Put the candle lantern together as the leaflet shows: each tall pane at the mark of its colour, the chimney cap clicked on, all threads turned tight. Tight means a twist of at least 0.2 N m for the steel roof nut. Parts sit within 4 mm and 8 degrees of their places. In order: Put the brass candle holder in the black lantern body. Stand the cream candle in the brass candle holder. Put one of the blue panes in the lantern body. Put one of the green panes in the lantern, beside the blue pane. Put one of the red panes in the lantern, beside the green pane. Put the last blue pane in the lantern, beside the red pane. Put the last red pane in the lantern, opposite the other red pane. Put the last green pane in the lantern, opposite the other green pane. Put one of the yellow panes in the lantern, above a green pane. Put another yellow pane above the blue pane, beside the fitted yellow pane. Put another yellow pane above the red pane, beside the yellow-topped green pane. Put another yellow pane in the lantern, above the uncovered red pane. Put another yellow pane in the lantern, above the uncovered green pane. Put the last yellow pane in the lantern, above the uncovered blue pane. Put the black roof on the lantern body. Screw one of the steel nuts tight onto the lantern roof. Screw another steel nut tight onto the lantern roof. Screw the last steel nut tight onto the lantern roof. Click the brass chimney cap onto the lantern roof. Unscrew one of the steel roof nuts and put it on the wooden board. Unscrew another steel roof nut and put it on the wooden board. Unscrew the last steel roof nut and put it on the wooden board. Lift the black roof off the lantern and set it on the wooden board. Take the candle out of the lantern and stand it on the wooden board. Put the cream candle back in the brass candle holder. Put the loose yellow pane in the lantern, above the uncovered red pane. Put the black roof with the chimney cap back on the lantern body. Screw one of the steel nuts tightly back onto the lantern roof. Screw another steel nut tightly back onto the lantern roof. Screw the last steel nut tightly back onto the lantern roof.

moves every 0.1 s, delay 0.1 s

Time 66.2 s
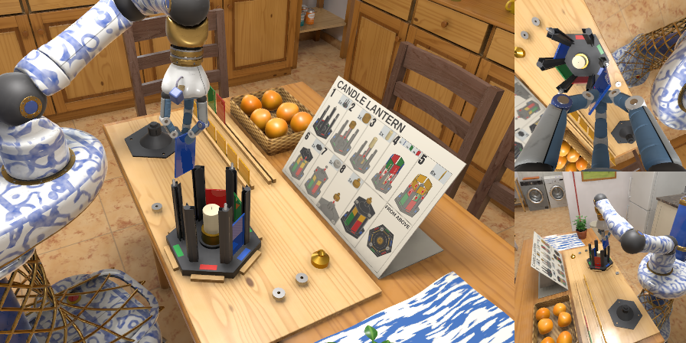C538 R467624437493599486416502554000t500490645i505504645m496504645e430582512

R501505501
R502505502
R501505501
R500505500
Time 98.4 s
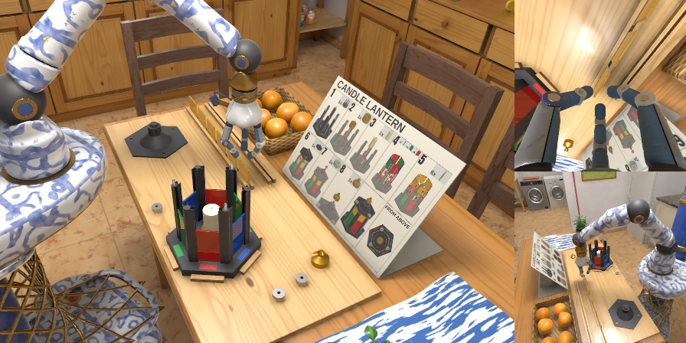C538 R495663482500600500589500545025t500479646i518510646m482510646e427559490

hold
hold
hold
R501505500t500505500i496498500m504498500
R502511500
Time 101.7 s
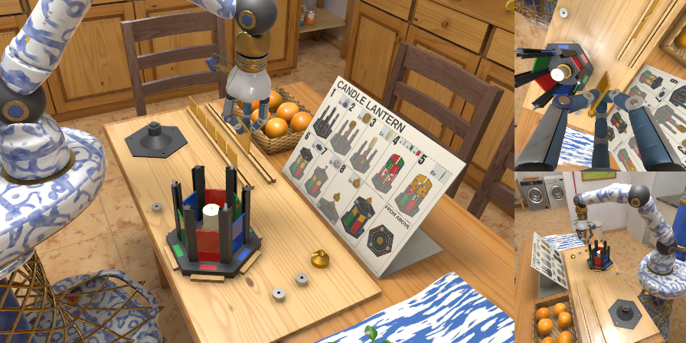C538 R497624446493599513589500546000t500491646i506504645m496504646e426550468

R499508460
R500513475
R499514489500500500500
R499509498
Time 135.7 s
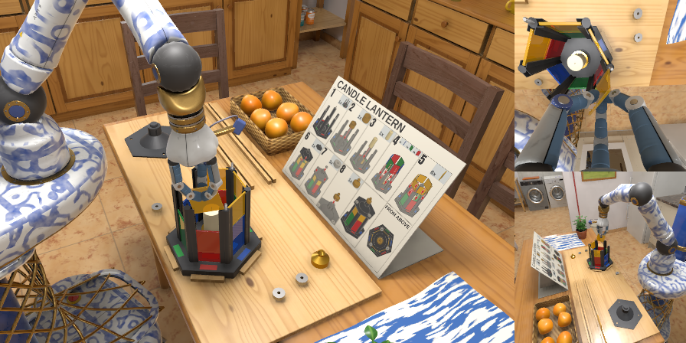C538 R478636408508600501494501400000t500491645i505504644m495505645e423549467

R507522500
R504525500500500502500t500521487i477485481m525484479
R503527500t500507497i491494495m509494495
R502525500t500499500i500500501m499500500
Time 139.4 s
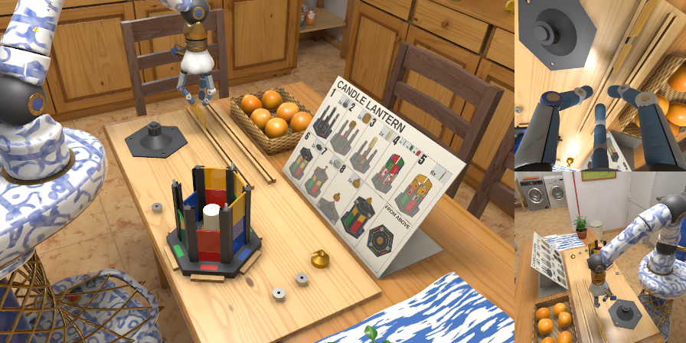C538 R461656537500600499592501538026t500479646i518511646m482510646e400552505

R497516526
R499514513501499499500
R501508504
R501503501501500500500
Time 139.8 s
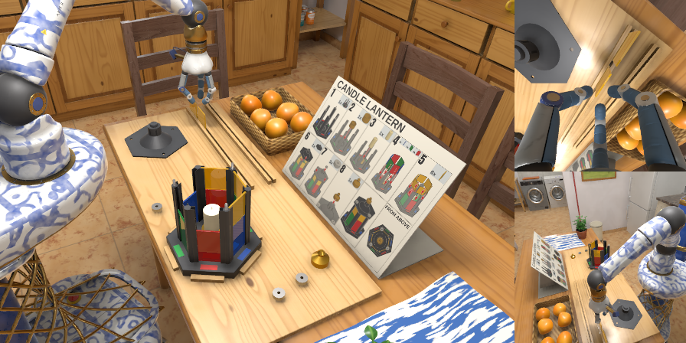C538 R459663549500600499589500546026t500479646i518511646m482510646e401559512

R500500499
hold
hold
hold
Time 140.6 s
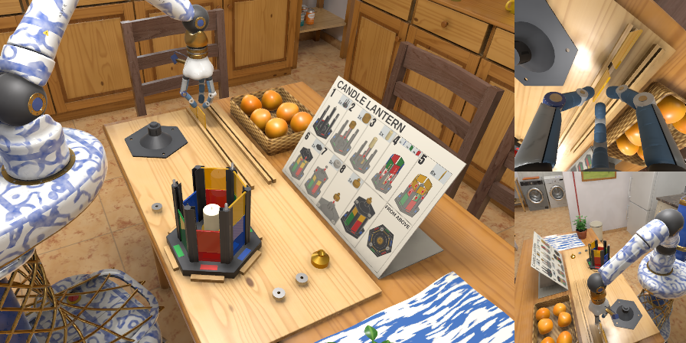C538 R460667550500600500589500546020t500482646i516509646m485509646e402560513

R503520499t500504500i496498500m504498500
R501513499t500504500i496498500m504497500
R500506499t500504500i496497500m504497500
R500502500t500504500i496497500m504497500
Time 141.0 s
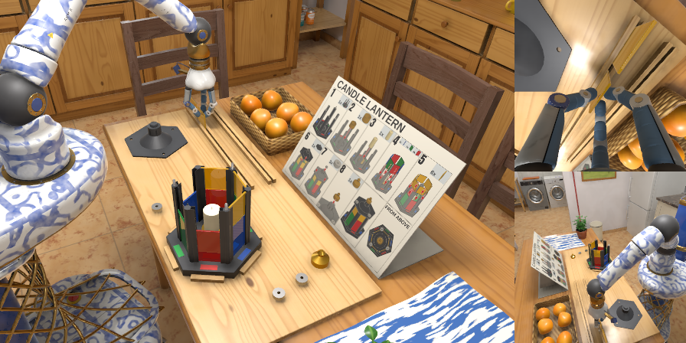C538 R461675550500600500589500546011t500487646i512507646m489506647e405564516

Rt500504500i496497500m504497500
Rt500499500i496497500m501500500
Ri495497500
Rt500506497i494496496m507495496
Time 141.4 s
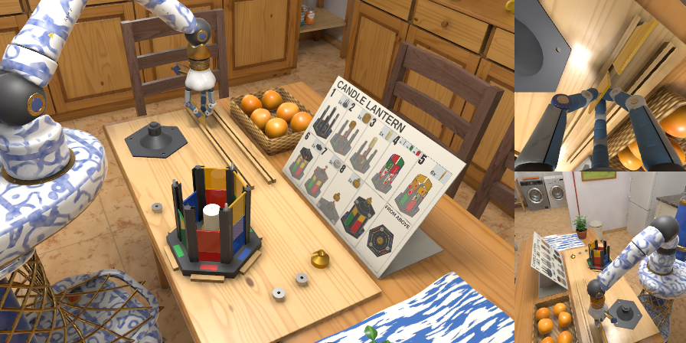C538 R461675550500600500589500546006t500487647i508505647m491506647e405565516

Rt500519490i482489486m520488486
Rt500528483i472483474m531482474
R500498500t500529480i470481470m532481469
R500492500t500528481i469481470
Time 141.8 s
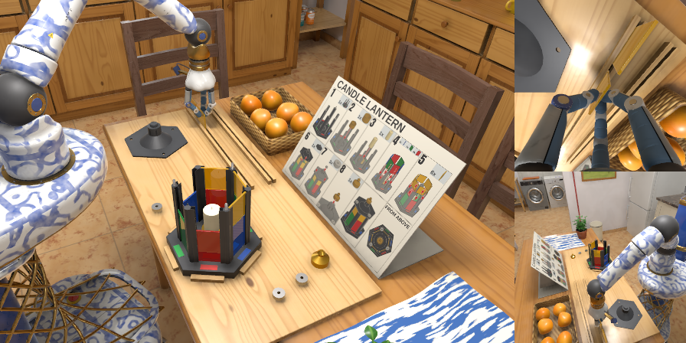C538 R461675550500600500589500546000t500490646i505504646m495504645e406565516

R500483500t500527481
R500470499500501500500
R500460496500503500500e487483490
R499457485499508500500e485480485
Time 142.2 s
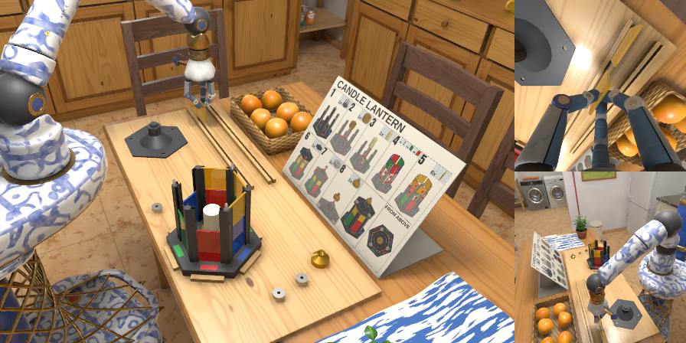C538 R461665549500600500590500544000t500491646i505504646m495505645e404561513

R499460472499515500500e486477479
R501468459499524499500
R500477451498531499500
R499483449498536499500
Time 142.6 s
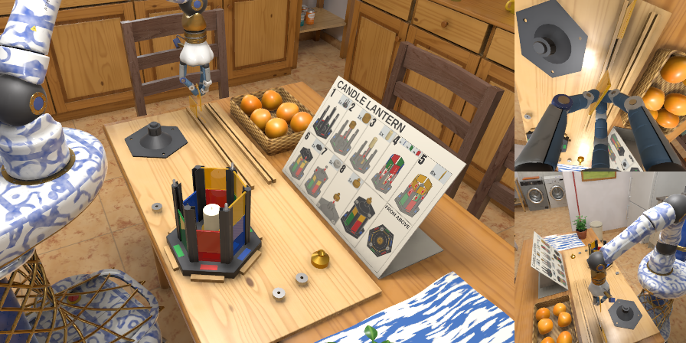C538 R461649535501600499598499518000t500491646i505504646m495505645e397551504

R500484450498538498500
R500484450498539497500
R500484450498540497500
R499484450498540498500
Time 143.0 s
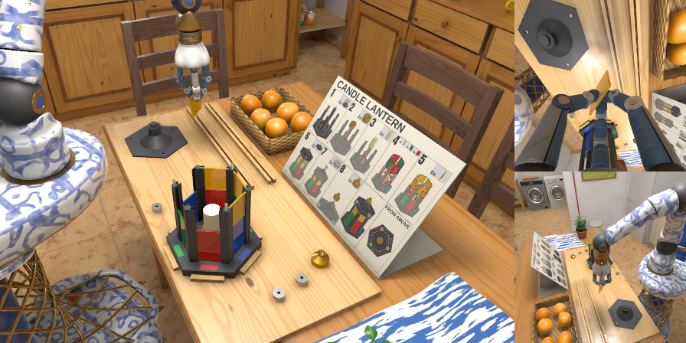C538 R462642513503600497592496461000t500491646i505504646m495505645e392544494

R499483450498540497500e489492485
R500483450499540496500
R500484450499540496500
R500484450499540496500
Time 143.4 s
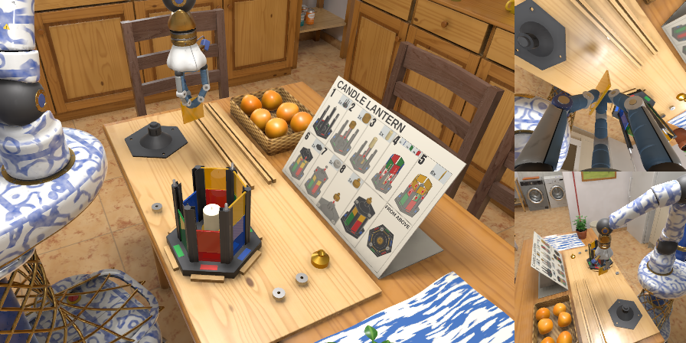C538 R462635491505600495553493415000t500491646i505504646m495505645e387539486

R500484451499539496500e491498496
R500484450499539496500
R500484450499540495500
R500484450499540494500
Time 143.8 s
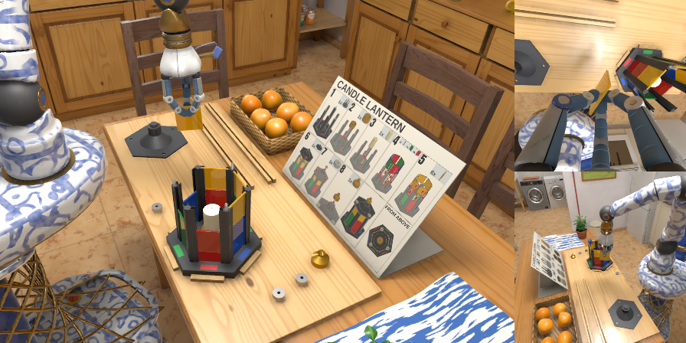C538 R463628469506599492495492400000t500491646i505504646m495505645e383538482

R499485450500540494500
R500489449500539494500
R500492448500538494500e518503504
R500495446500535495500e521501495
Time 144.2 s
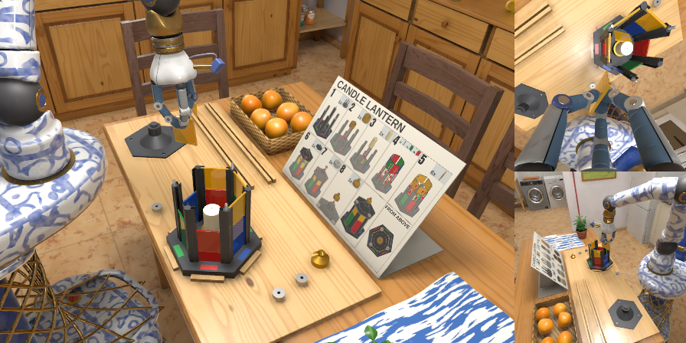C538 R463623446509599489440496420000t500491646i505504646m495505645e386539487

R500498445500530496500
R500504449500521496500
R500509457499513497500
R500513472499507499500
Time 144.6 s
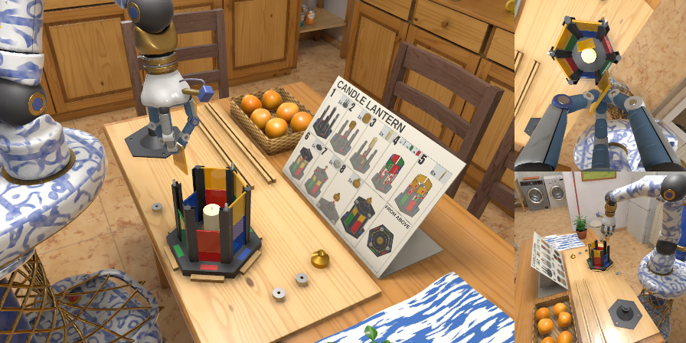C538 R464623424510599487414502450000t500491646i505504646m495505645e395539481

R501514487
R500509496
hold
hold
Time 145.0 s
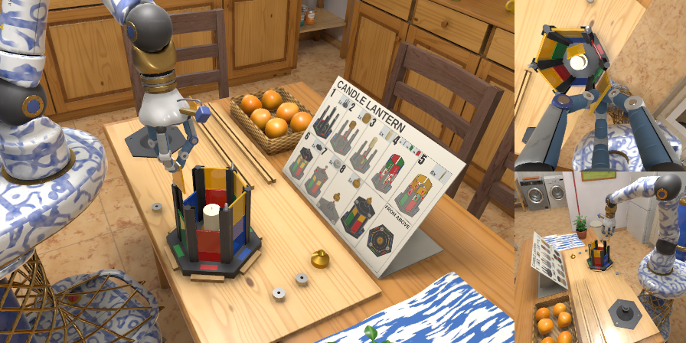C538 R464628418509599486412502453000t500491646i505504646m495505645e400539477

R501500500
hold
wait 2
R500501500500501500500
R501503500500502500500
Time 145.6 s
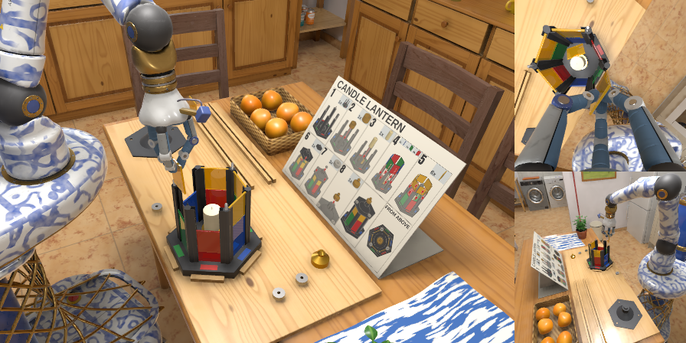C538 R464628418510599486412502453000t500491646i505504646m495505645e400539478

R501505499501503501500
R501505499501503501500
R501505499501502501500
R500505500
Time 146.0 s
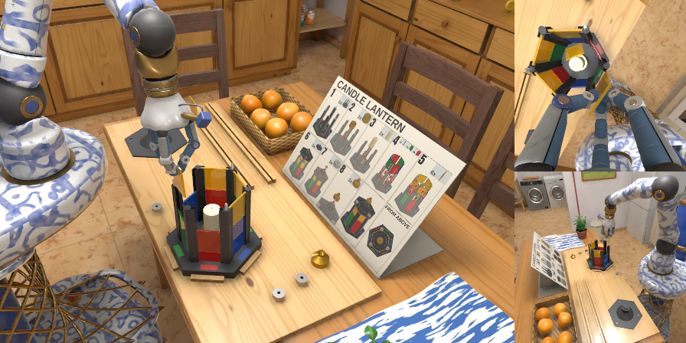C538 R464630418508599487410502457000t500491646i505504646m495505645e403540478

R500506500
R499505500
R499505501
R499505502
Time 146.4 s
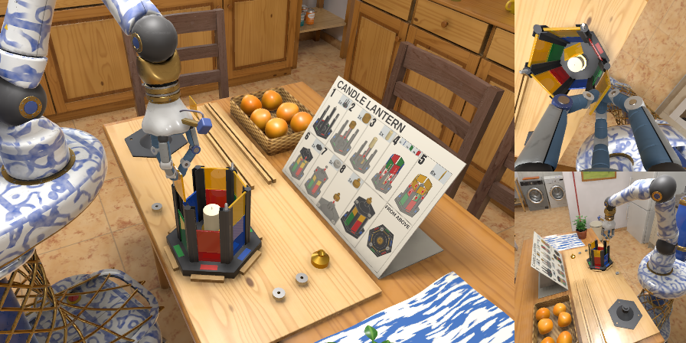C538 R464632418507599487410501457000t500491646i505504646m495505645e405541478

R499504502
R500505501
R500505500
R500504499
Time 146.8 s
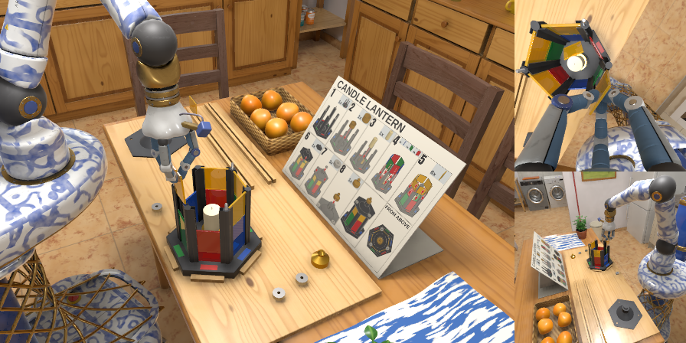C538 R464635419508599487410501457000t500491646i505504646m495505645e405541478

hold
hold
hold
R501502498505500502500
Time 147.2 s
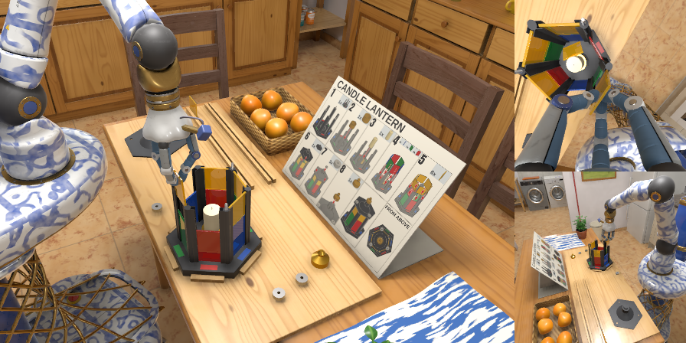C538 R464636419508599487410501457000t500491646i505504645m495505645e406541478

R502505495509500505500
R503509494510500505500
R502512495509500504500
R500517497505500503500
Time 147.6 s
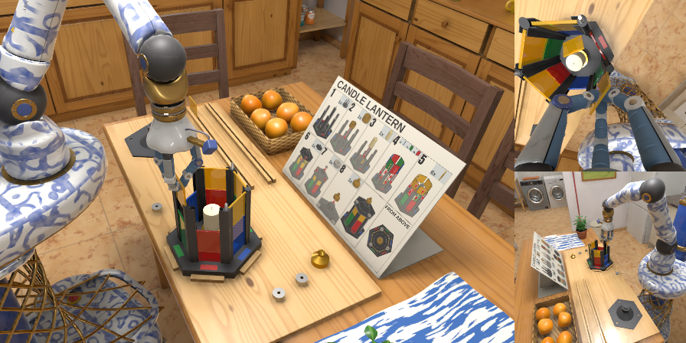C538 R465639417501600499410500457000t500491646i505504646m495505645e413543473

R500522499t500521487i475485479m524484479
R499520500t500507496i491494494m509494494
R499514499t500499500i501500500m499500500
R500508499t500499500i501501500m499501500
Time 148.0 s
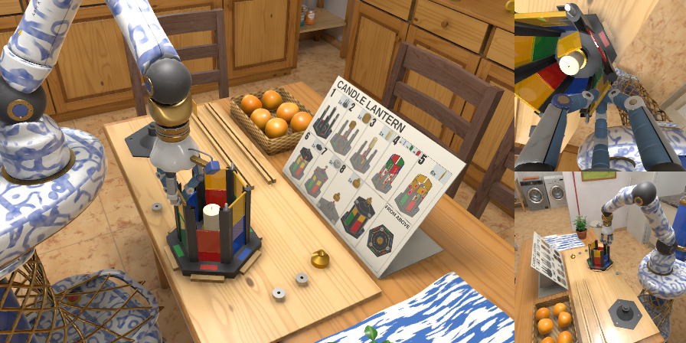C538 R465647417499600502410500457001t500490646i506504646m495505646e420547471

Rt500499500i501501500m499501500
Rt500499499i501501499m499501499
Rt500497499i502501499m498501499
hold
R500498500i502501500m498501500
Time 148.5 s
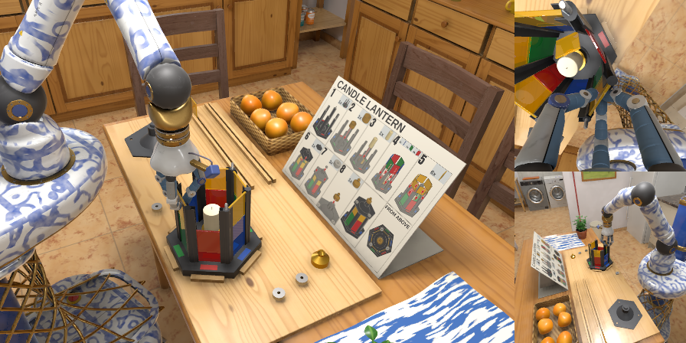C538 R465649416499600501410500457006t500487646i508506646m493506645e421548471

R500492500t500493501i508504501m491504501
R500485501t500495501i508504501
R500473505t500496501i507503501m492503501
R500466511500499500500
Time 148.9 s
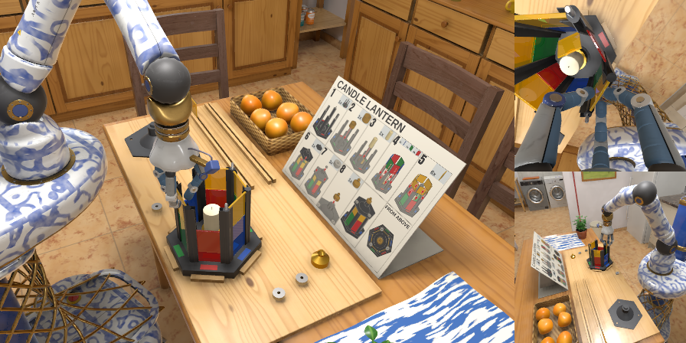C538 R465645417499600501410500457019t500481646i514509646m486509646e419546471

R498472526501495500500t500499500
R497484542501490500500
R497495551500483500500i501500500
R497502552500476501500
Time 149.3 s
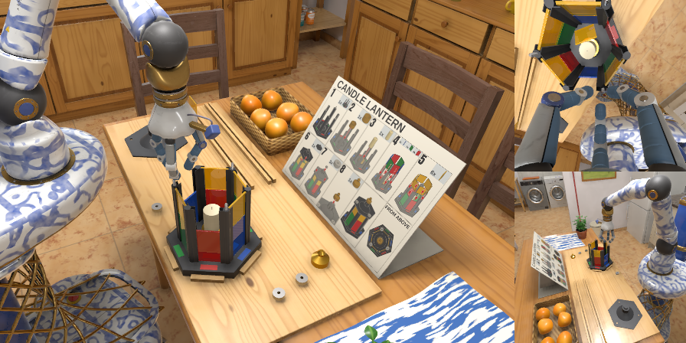C538 R464634428500600502413501450025t500480646i517510646m482511646e406540474

R497505552501470501500
R497507552501465501500
R496508552501463501500
R496509552501462501500
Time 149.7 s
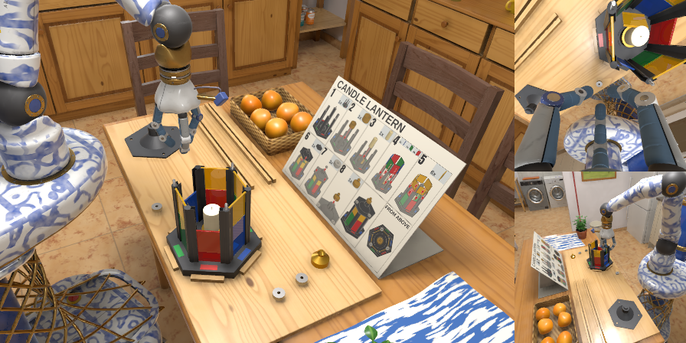C538 R462636451499600501443500418025t500479646i518510646m482511646e394537473

R497510551501462500500
R497510551502462500500
R496510551502462500500
R496511551501462500500
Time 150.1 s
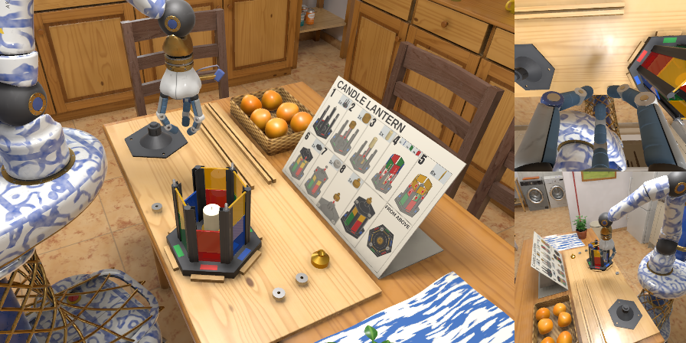C538 R460640474498600500499500400026t500479646i518510647m482511646e391536474

R497511551501462500500
R497511551501462500500
R497510551501462501500
R497510551501462501500
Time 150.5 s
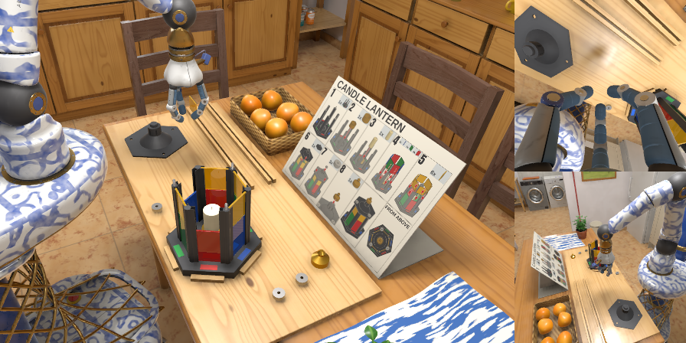C538 R458645497498600499554500416026t500479646i518510647m482511646e392539482

R497511552502462500500
R497511552502462500500
R497511551502462500500
R497512551502462500500
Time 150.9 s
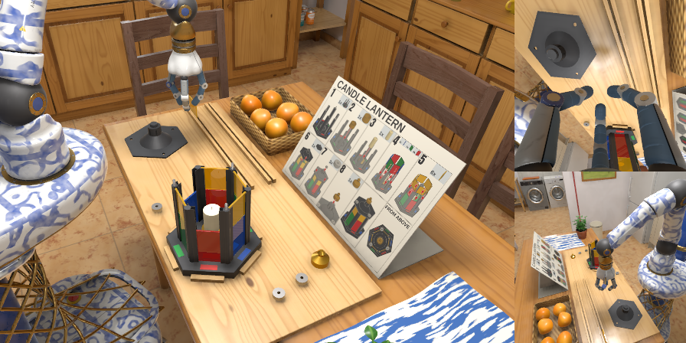C538 R455649520499600499592501461026t500479646i518510647m482511646e395543492

R497511551501462500500
R498511551501464500500
R498511551502470500500
R498512551502476500500
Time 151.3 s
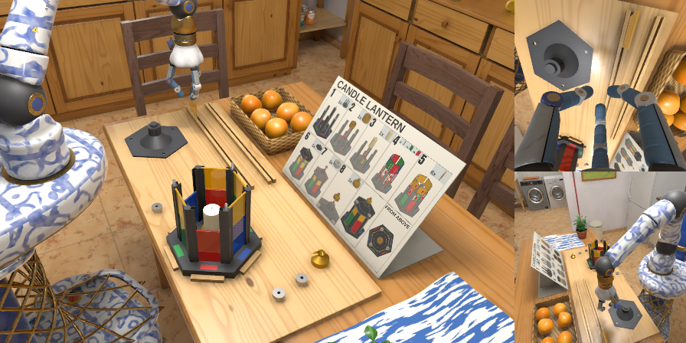C538 R453654542500600498599501517026t500479646i518510647m482511646e398550502

R498513546501483500500e505523526
R499515539501490500500
R499516526501495500500
R500514512
